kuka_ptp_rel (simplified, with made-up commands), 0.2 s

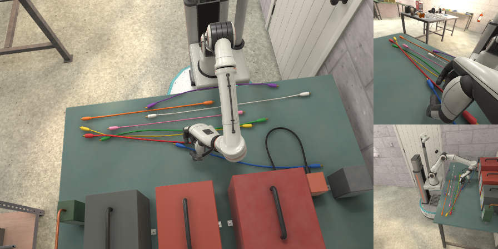R joints 3 29 82 -75 124 130, 567 -196 853, 11 -42 -90, -97 -26 0, 18, tips 24 39 154, 24 95 156, 9 62 105, -14 57 94, -30 56 84. Torso joints 310. Base. Camera 963 -173 2021, -40 -1 -92, 13 99 -7

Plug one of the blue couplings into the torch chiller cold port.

PTP_REL {A1 1.25, A2 2.24, A3 -3.86, A4 -1.05, A5 5.62, A6 -0.88}
GRIP(17.9)
